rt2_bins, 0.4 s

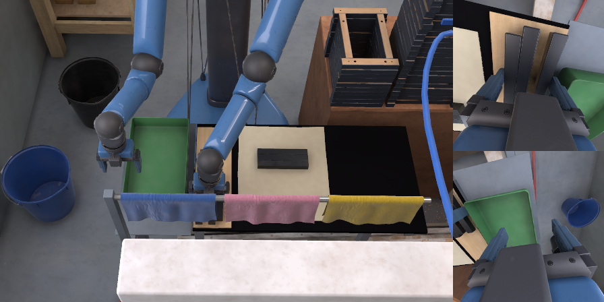R 550 -322 143, 0 0 -100, 0 -100 0, 94. L 589 -59 23, 0 -3 -100, 0 -100 3, 94. Base. Camera 1361 -18 1542, -53 1 -85, 0 100 1

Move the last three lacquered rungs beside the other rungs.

0 128 128 128 128 128 128 0 129 128 127 131 128 128 0 128 128 128
